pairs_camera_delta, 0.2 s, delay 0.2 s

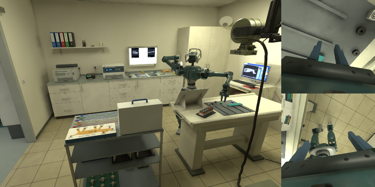R 540 -347 2273, 2 94 34, -77 -20 60, 110. L 1114 99 1985, 1 94 34, -39 -31 87, 37. Base. Camera 876, -1 -94 -34

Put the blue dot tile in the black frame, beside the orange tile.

R: position x=+0 y=+0 z=+0 | L: position x=+95 y=-9 z=+58 rotation rx=+0.4 ry=+3.9 rz=+1.7 | base forward=+0 left=+0 turn_left=+0.0
